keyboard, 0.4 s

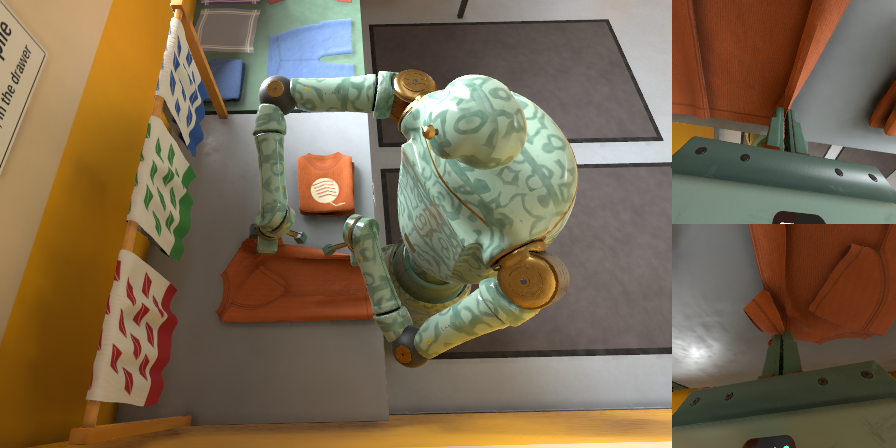R -220 1006 397, -34 94 6, 2 7 -100, 2. L 53 1056 376, 0 100 6, -3 -6 100, 4. Base. Camera 1896, -1 91 41, 100 1 0

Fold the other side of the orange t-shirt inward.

R> d2 r6 s55 i3 x1 L> d1 r6 s20 i3 x3
